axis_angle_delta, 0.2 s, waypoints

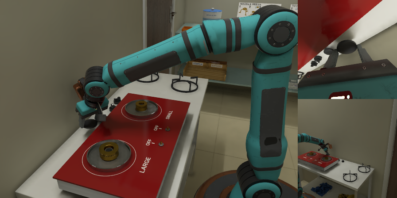R 738 -15 63, 34 -26 -91, 61 79 0, 59. Camera 381 733 593, 14 -87 -47, -99 -16 0

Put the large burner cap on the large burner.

position: -1.5 2.1 3.4; rotation: 0.00 -0.03 1.00 1.8; gripper: 5.5
